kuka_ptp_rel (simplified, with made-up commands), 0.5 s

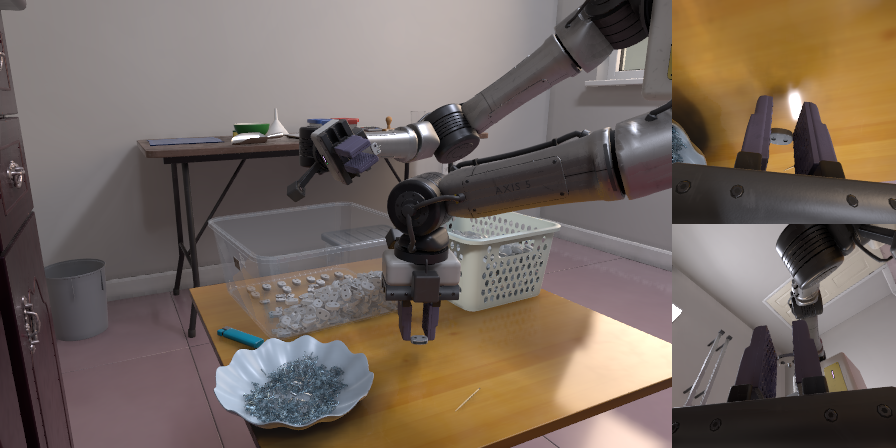R joints 35 41 -31 74 139 -79 -148, 556 -258 265, 0 100 0, -50 0 -87, 17. L joints 63 -7 -92 48 70 -71 -55, 553 -99 48, 0 -5 -100, -92 39 -2, 21. Torso joints 188. Camera 906 428 350, -40 -89 -24, -91 41 -2

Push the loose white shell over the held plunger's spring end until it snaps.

R: PTP_REL {A1 0.05, A2 -0.18, A3 -0.04, A4 0.14, A5 -0.19, A6 0.23, A7 0.15}
R: GRIP(8.8)
L: PTP_REL {A1 -0.59, A2 16.71, A3 9.25, A4 27.00, A5 6.25, A6 10.59, A7 -8.03}
L: GRIP(11.8)
